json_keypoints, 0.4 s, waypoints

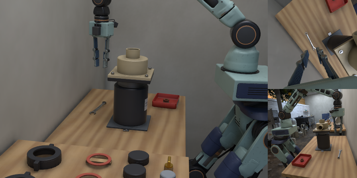R 596 -203 228, -1 0 -100, -88 48 1, 33. Camera 507 1360 571, -4 -96 -28, -100 3 4
{"arm": {"points": [596.6, -203.0, 347.7, 619.3, -215.7, 227.5, 572.4, -190.1, 227.9]}}

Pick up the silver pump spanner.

{"arm": {"points": [613.8, -215.8, 185.1, 639.2, -225.0, 65.2, 588.8, -207.2, 65.0]}}
